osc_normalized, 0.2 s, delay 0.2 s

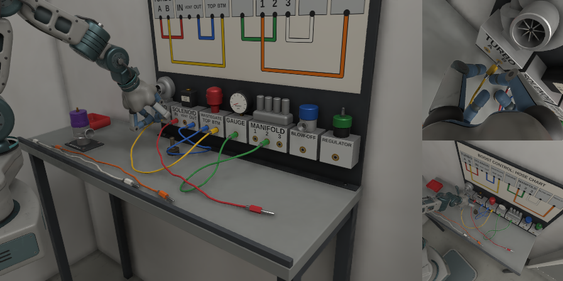R 591 190 90, 53 16 -83, 19 -98 -7, 33, tips 0 -31 158, 2 0 152, 0 20 124, -21 0 124. Base. Camera 61 -771 431, 57 74 -36, 78 -63 -5

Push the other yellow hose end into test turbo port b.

[-0.005, 0.001, -0.003, 0.000, -0.001, 0.006, 0.59, 0.000, 0.000, 0.000, 0.002, 0.000, 0.007, 0.000, 0.000, 0.000, 0.000, 0.000, 0.000, 0.000, 0.000, 0.000]
